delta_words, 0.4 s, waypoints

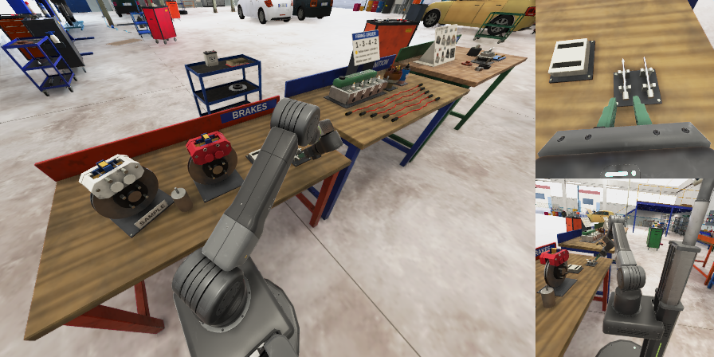R 193 626 760, -36 76 54, 84 1 55, 29. Base. Head -36 47. Camera 713, 0 73 68, 100 0 0

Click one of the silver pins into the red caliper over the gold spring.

R left 12 down 51 away 19 tipaway 1 B500500500 E501500
